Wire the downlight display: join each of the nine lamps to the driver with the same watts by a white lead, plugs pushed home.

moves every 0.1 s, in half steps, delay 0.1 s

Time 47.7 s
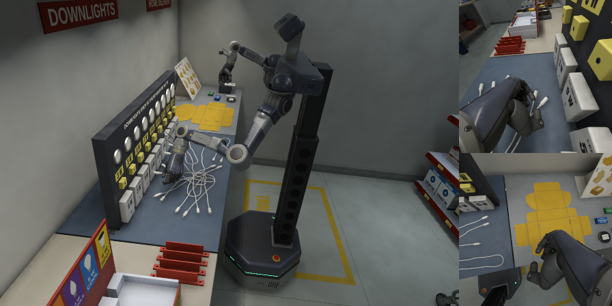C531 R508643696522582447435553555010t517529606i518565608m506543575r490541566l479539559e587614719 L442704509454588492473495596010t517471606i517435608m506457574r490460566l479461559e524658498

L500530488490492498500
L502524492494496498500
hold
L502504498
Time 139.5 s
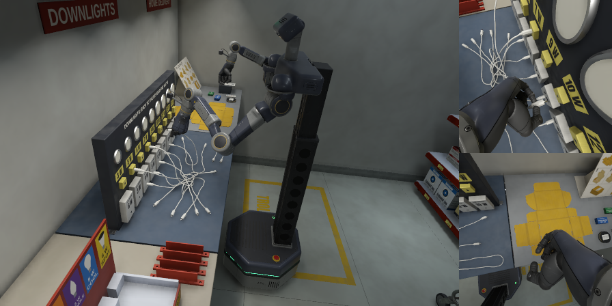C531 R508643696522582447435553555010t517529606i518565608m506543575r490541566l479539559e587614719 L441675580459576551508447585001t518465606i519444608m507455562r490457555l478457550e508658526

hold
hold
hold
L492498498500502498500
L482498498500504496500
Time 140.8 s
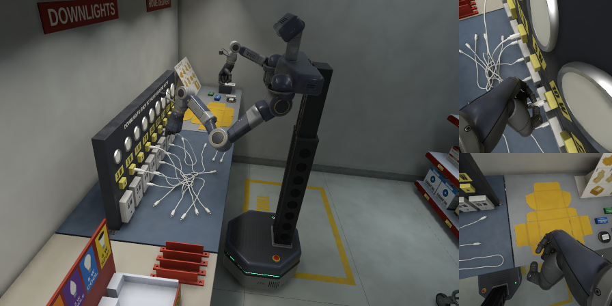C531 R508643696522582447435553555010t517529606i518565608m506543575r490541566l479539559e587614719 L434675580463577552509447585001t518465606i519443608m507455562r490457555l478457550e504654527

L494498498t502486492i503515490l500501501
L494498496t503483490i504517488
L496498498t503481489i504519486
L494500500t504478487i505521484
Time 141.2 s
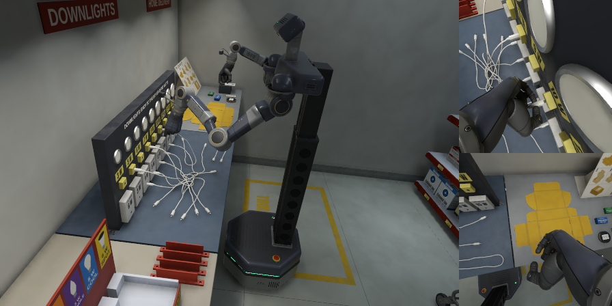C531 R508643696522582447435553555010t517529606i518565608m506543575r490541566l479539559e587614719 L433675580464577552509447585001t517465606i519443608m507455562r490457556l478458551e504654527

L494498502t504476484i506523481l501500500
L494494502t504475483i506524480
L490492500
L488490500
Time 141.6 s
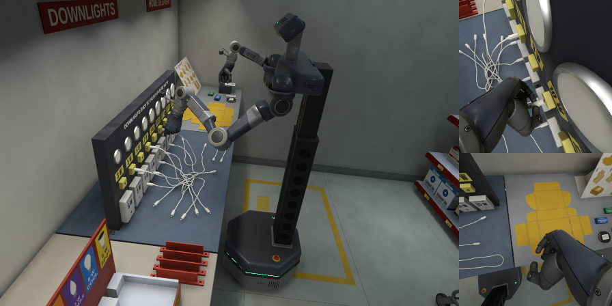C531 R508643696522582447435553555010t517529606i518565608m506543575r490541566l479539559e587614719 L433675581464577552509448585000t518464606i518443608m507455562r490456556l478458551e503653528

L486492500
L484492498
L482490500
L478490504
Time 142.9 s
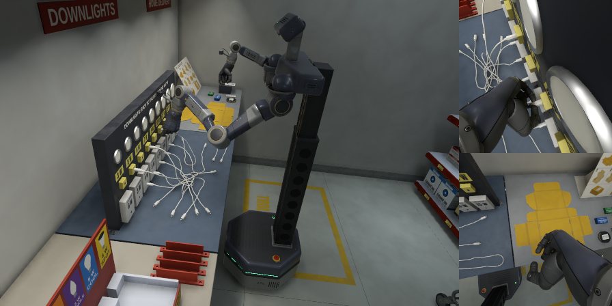C531 R508643696522582447435553555010t517529606i518565608m506543575r490541566l479539559e587614719 L431674581464577552508447585000t515463605i518442608m507455562r490456556l478458551e502652528

L498498500t500501500i500499500
L498498500t500503500i500498500
Lt500504500i500497499
L504496498t500508502i499493499m500501503r500501502l500501501
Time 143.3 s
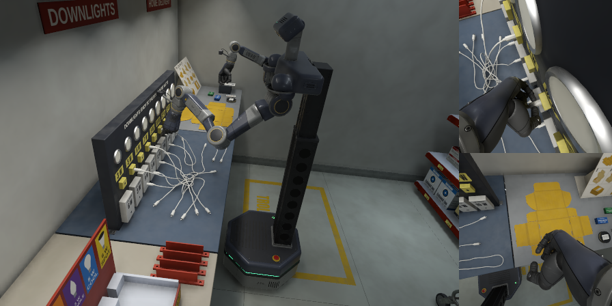C531 R507643696522582447435553555010t517529606i518565608m506543575r490541566l479539559e587614719 L430674581463577552509447585004t515466605i518438608m507455562r490456556l478458551e502652528

L510488492t500515501i497484498m500501506r500504504l501502505
L518480486500500498500t500517506i497479506m500500507r500501505l500501504
L542476481t500518513i498478517m500500506r500501503l501502504
L568476477t499516517i499488516m499500506r499499504l500501504
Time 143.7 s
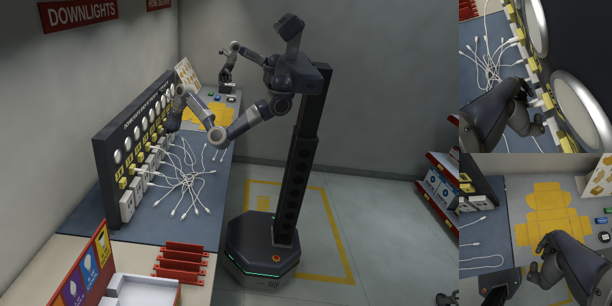C531 R508643696522582447435553555010t517529606i518565608m506543575r490541566l479539559e587614719 L435671579464577552509447585035t515485613i515415617m507456570r490459560l478460555e503653526

L586488487498506500500t501512512l500501504e524526478
L596500504496512500500t501505505i500499502r500500503e526528482
L598514522494520500500t500502501m500500501r500500502
L595524534492524500500t500501500
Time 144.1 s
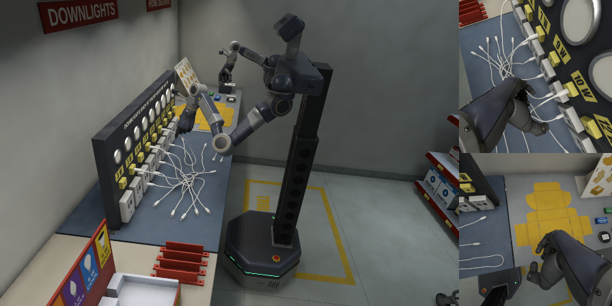C531 R508643696522582447435553555010t517529606i518565608m506543575r490541566l479539559e587614719 L455670580468579553516450585049t515496625i515409625m506456574r490459564l478461559e510660523

L593528540492526500500r500501501e524522498
L591528542492528502500e514508490
L575530543492528502500r500501501e506506496
L551532547492530502500e500506508
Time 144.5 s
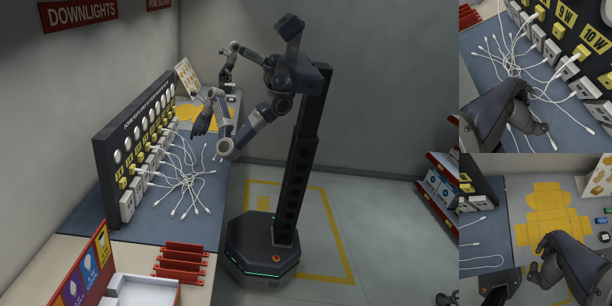C531 R508643696522582447435553555010t517529606i518565608m506543575r490541566l479539559e587614719 L474677589477582553534456583050t515497624i514409625m506456574r490460565l478461559e514663522

L515532554492532504500e490496516
L483534560492534504500
L461536563492536504500
L453536565492536506500
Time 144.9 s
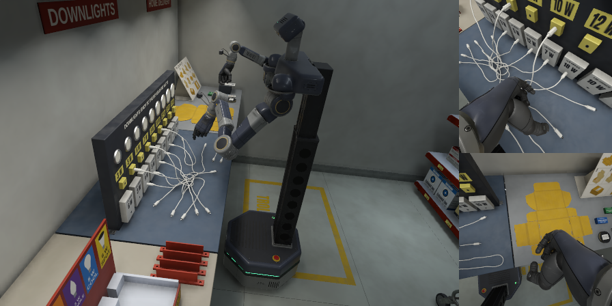C531 R508643696522582447435553555010t517529606i518565608m506543575r490541566l479539559e587614719 L472685602488585552555462574050t515497624i514409625m506456574r490460566l478461559e510661527

L451536567492536508500
L449536567494536510500e471474534
L449536567494536510500e471472534
L449534567496536510500
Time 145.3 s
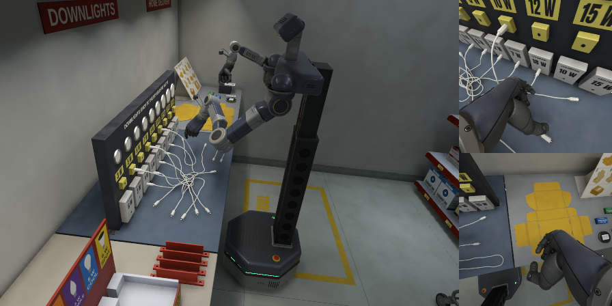C531 R508643696522582447435553555010t517529606i518565608m506543575r490541566l479539559e587614719 L462693617497587548576470558050t515497624i514409625m506456574r490460566l478461559e504656534

L453534565496536510500
L461534563496534510500
L475530558498532510500
L487526550498528508500
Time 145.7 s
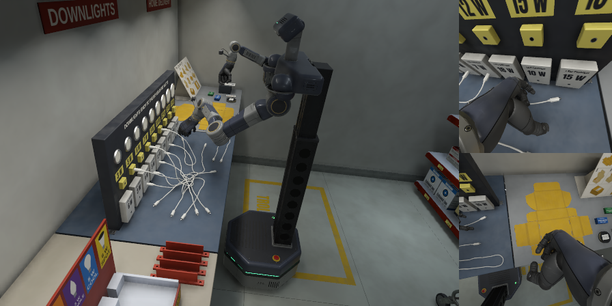C531 R508643696522582447435553555010t517529606i518565608m506543575r490541566l479539559e587614719 L454701631504589545590477537050t515497624i514409625m506456574r490460566l478461559e501653543

L495520536500520506500e496490526
L500512522500512506500
L502504508500506504500
hold
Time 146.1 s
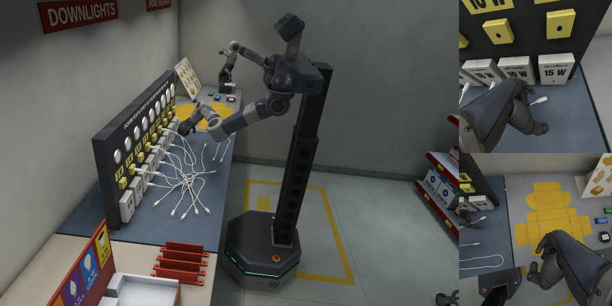C531 R508643696522582447435553555010t517529606i518565608m506543575r490541566l479539559e587614719 L453705637505590544594481528050t515497624i514409625m506456574r490460566l478461559e501651547

hold
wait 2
L498508510
L496518520
L496524518
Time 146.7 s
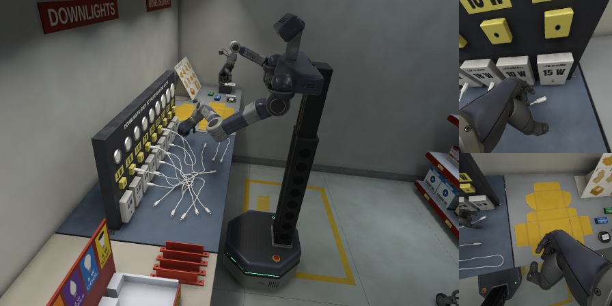C531 R508643696522582447435553555010t517529606i518565608m506543575r490541566l479539559e587614719 L452706639505590544594481527050t515497624i514409625m506456574r490460566l478461559e501651550

L498528512
L500526504
L504518500
L510508500
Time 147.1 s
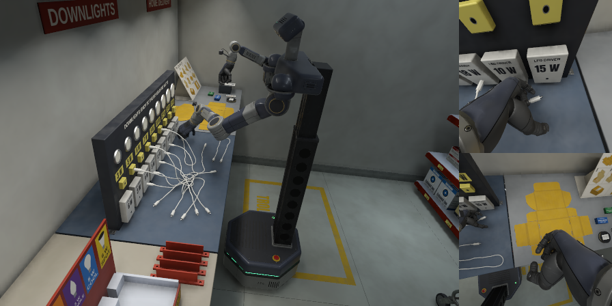C531 R508643696522582447435553555010t517529606i518565608m506543575r490541566l479539559e587614719 L452712641505590544594481528050t515497624i514409625m506456574r490460566l478461559e503653553

L520502502
L528498504
L532494507
L522480502e494494496
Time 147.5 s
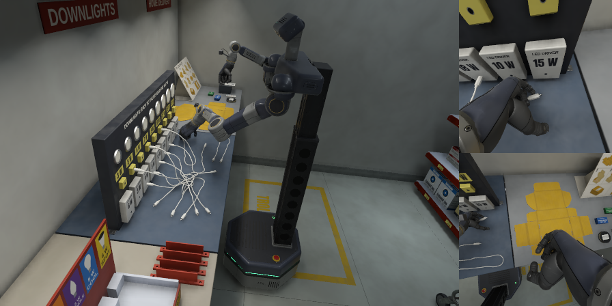C531 R508643696522582447435553555010t517529606i518565608m506543575r490541566l479539559e587614719 L456712643505590544594481528050t515497624i514409625m506456574r490460566l478461559e504654553

L506468494500500504500
L486474476502500514500
L477492460502500524500
L479504460502500526500
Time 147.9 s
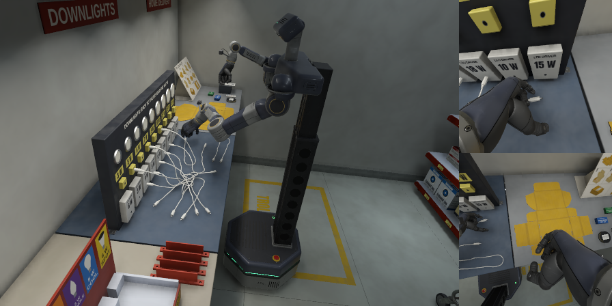C531 R508643696522582447435553555010t517529606i518565608m506543575r490541566l479539559e587614719 L455708640499590544595488527050t515497624i514409625m506456574r490460566l478461559e503654547

L485506468502500522500
L492504482502500512500
hold
hold
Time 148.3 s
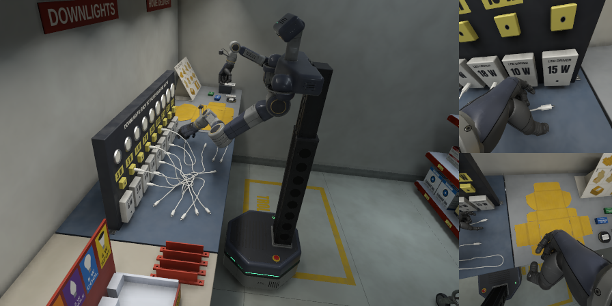C531 R508643696522582447435553555010t517529606i518565608m506543575r490541566l479539559e587614719 L452709634487588545596500528050t515497624i514409625m506456574r490460566l478461559e504657543

hold
L502500498t500499499i501503498
L500502500500504500500t501493493i501511485
L500504504500506500500t501488485i501512483
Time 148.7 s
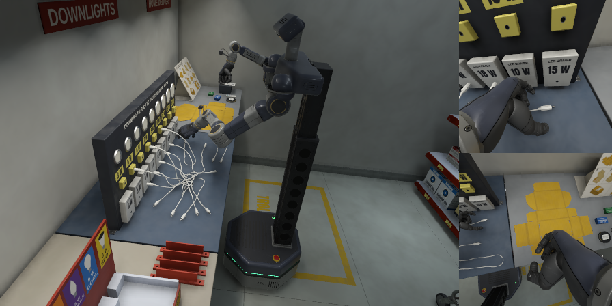C531 R508643696522582447435553555010t517529606i518565608m506543575r490541566l479539559e587614719 L452709635487588545596500527047t516496624i515412624m506456574r490460566l478461559e504657543

L498504504500506500500t500490484i501509486
L500506504500508500500t500490489i501510495
L500506504500508500500t500489495i501510499
L498506504502508500500t501491498
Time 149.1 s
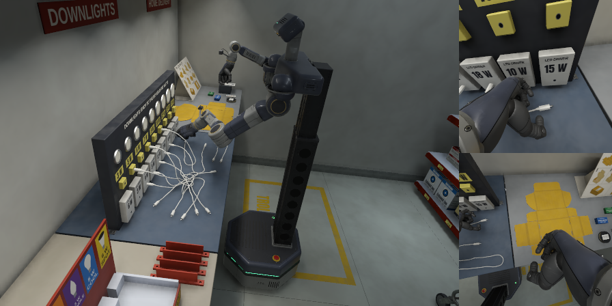C531 R508643696522582447435553555010t517529606i518565608m506543575r490541566l479539559e587614719 L451711636490588546598500522025t516482607i517427608m506456574r490460566l478461559e504657543

L498506506502508500500t501492500i501505500
L500506504500508500500t500502500i501503499e494492502
L500504506500508502500t500494497i502511495m500500498r500499498l501499499
L498504504500508502500t500499500i500501500m500500501r500500501l501500500
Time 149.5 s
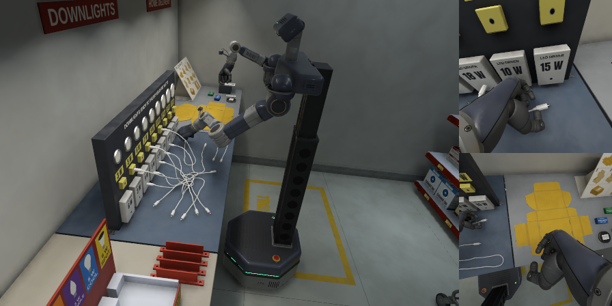C531 R508643696522582447435553555010t517529606i518565608m506543575r490541566l479539559e587614719 L451712638493588546599500516014t517475606i518434607m506456574r490460566l478461559e504656543

L498506506500508500500t500498501m500500501r500500501
L498506504500508500500t501498500i500502501m500500501r500500501
L500508504500508500500t501499500i500499501
L500518502
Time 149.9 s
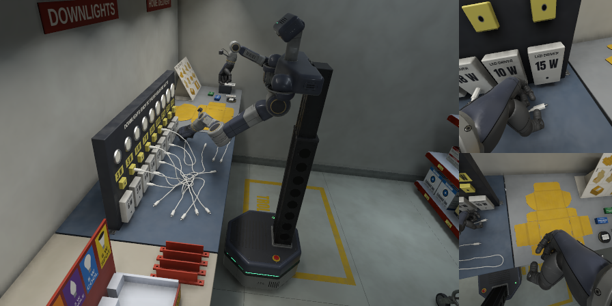C531 R508643696522582447435553555010t517529606i518565608m506543575r490541566l479539559e587614719 L450714639495588547600500510008t517470606i518438607m506456574r490460566l479461559e503655544

L502524500500502500500i499497501
L502524498
L502518498
hold
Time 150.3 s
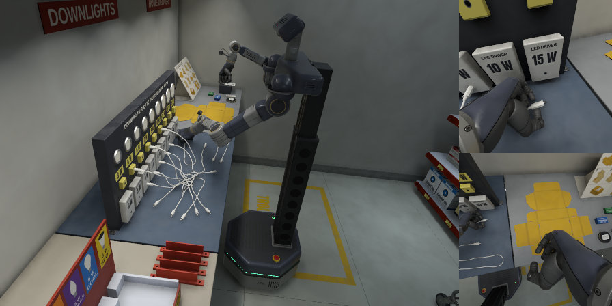C531 R508643696522582447435553555010t517529606i518565608m506543575r490541566l479539559e587614719 L450719640496588547600500508010t518471606i517435608m506456574r490460566l479461559e505657545

L502502498
hold
hold
hold
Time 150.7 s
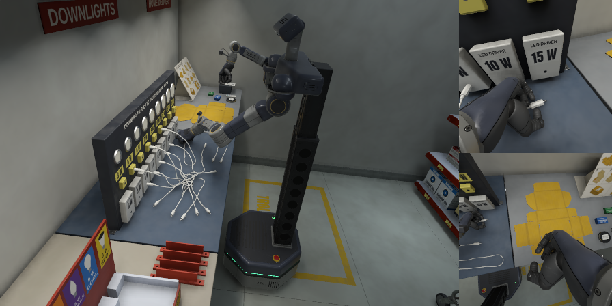C531 R508643696522582447435553555010t517529606i518565608m506543575r490541566l479539559e587614719 L450720640496588547600500508010t518471606i518435608m506456574r490460566l479461559e505657545

Lt500495500i501505500
hold
hold
Li500505500
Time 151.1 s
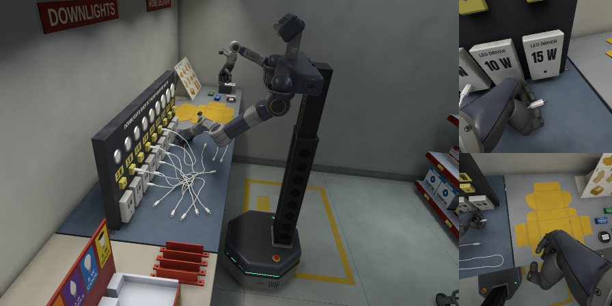C531 R508643696522582447435553555010t517529606i518565608m506543575r490541566l479539559e587614719 L450720640496588547600500508004t518467606i518439608m506456574r490460566l479461559e505657545

hold
Lt500502500i499500500
Lt501492495i502508495m500500499r500500499l500499499
Lt502481488i504517488m500500497r500500497l500500498
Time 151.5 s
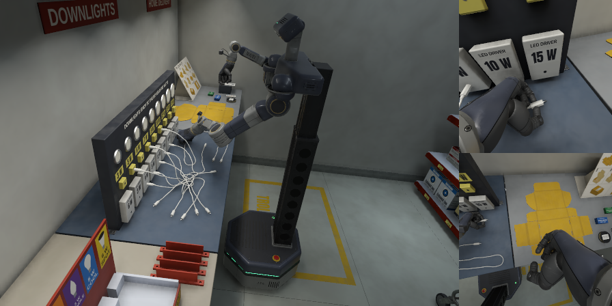C531 R508643696522582447435553555010t517529606i518565608m506543575r490541566l479539559e587614719 L450720640496588547600500508003t518467606i518441607m506456574r490460566l479461559e505657545

Lt503475483i505522483m500500497l501500497
Lt502480488i504519487m500500497r500500497l501499497
L504492498t502483491i504517490m500500497r500500497
L510478496t501487494i503514493m500500497r500500497l500500498
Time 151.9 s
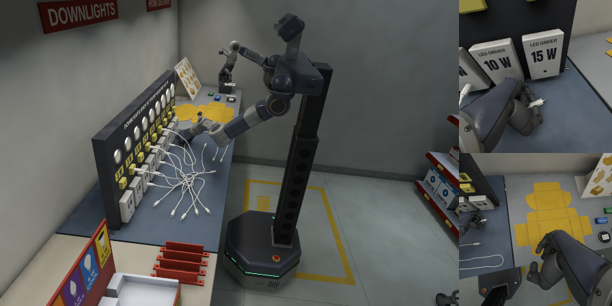C531 R508643696522582447435553555010t517529606i518565608m506543575r490541566l479539559e587614719 L450720640496588547600500508000t518464605i519442607m506456570r490460562l479460556e505657545

L516460496t500490495i502512494m500500497r500500497l500500498e492490486
L522446494502496498500t501490494m500500497l500500498e490486486
L522448492502488496500m500500497r500499497l500499498e492490492
L516462490502480492500t502488493i503513493m500500497l500499498
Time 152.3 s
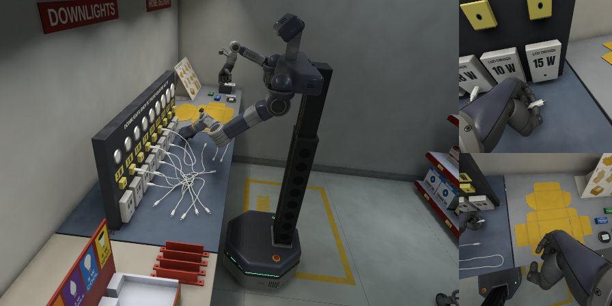C531 R508643696523582447435553555010t517529606i518565608m506543575r490541566l479539559e587614719 L454711639496588547599499511000t518464606i519443607m506456566r490460559l479460553e503655542

L510478488502472488500t502485491i503515491r500499498
L506488490502468486500m500499498r500499498l500499499
L504496488502466486500t501489494i502511493l500499499
L502498486504466488500m500499499r499499499
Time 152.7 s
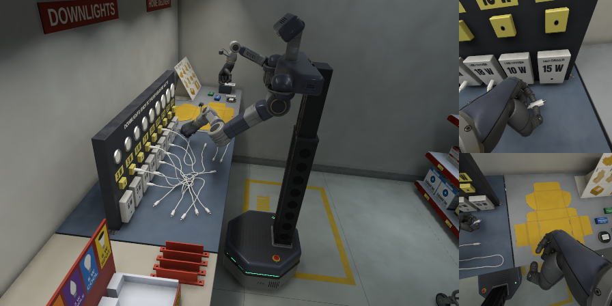C531 R508643696522582447435553555010t517529606i518565608m506543575r490541566l479539559e587614719 L455707637494588547594490531000t518465605i519443607m506456563r490458556l478459551e504656545

L502498486506466488500r499498499e502498520
L502496486506466488500e500496520
L502496488506466488500e502498520
L502496488506466488500e504502518
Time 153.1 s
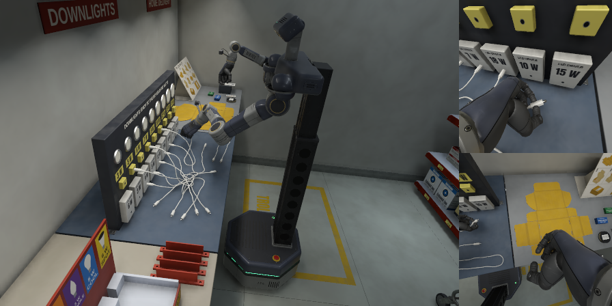C531 R508643696522582447435553555010t517529606i518565608m506543575r490541566l479539559e587614719 L455706634489587549582480554001t518465605i519443607m506455563r490457555l478458551e504656549

L502496488508466490500e504502516
L502498486510466490500e504502514
L504498486510466490500e504502512
L502496486510466490500
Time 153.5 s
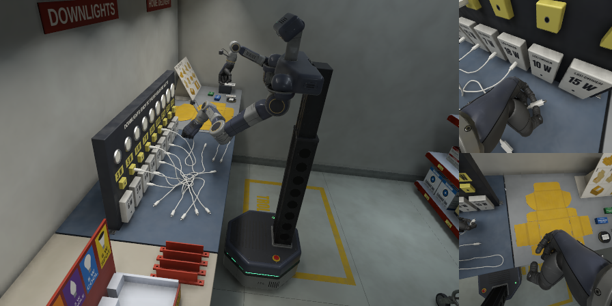C531 R508643696522582447435553555010t517529606i518565608m506543575r490541566l479539559e587614719 L455706632483584551563470571001t518465605i519443607m506455563r489457555l478458551e505657552

L502496486510464492500
L502496488510464492500
L502496488512466494500
L502496486514466494500
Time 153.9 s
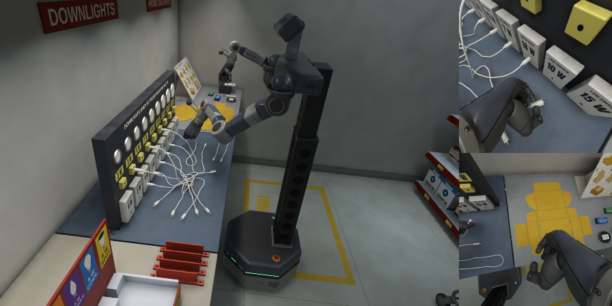C531 R508643696522582447435553555010t517529606i518565608m506543575r490541566l479539559e587614719 L455705630475582552540460582001t518465605i519443607m506455563r489457555l478458551e507658554

L502498486514466494500
L502498488512466496500
L496500490510470498500e500498506
L486506492510476498500
